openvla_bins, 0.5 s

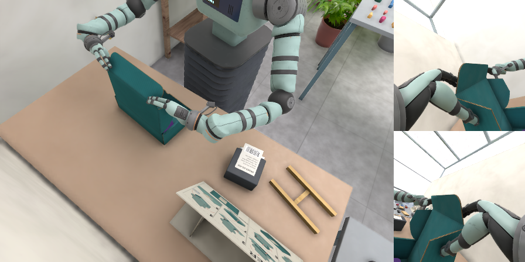R -311 -233 825, 56 80 20, 8 19 -98, 76, tips 12 -6 104, 18 83 106, 4 83 105. L -122 -84 749, -70 -17 69, 61 35 71, 76, tips 12 6 105, 18 -83 105, 4 -83 105. Base. Camera 1645, 6 -51 -86

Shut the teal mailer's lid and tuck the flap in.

155 119 145 106 86 142 232 130 130 128 128 128 128 128 128 128 140 108 152 79 117 142 235 128 128 128 128 128 128 128 128 128 128 128 128
